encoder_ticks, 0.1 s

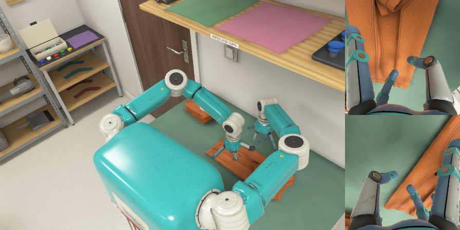R joints 88 28 -82 62 96 -82 -111, 551 -100 871, -5 1 -100, -95 30 5, 27, tips 0 -21 123, 93 0 112, 0 20 123, -90 0 113. L joints 106 15 -100 86 -76 65 -41, 403 -42 867, 3 3 -100, -62 -78 -4, 28, tips 0 21 123, 90 0 114, 0 -21 123, -93 0 111. Torso joints 406. Base. Camera -263 -492 1895, 46 57 -68, 68 -72 -14
3045,2363,1115,2758,3141,1115,781,27,0,-21,123,93,0,112,0,20,123,-90,0,113,3257,2217,910,3029,1181,2787,1580,28,0,21,123,90,0,114,0,-21,123,-93,0,111,406,0,0,2048

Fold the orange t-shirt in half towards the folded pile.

3046,2328,1122,2703,3148,1105,738,28,0,-21,123,96,0,108,0,21,124,-94,0,110,3252,2190,915,2982,1182,2796,1545,28,0,21,123,94,0,110,0,-21,123,-96,0,109,406,0,0,2048
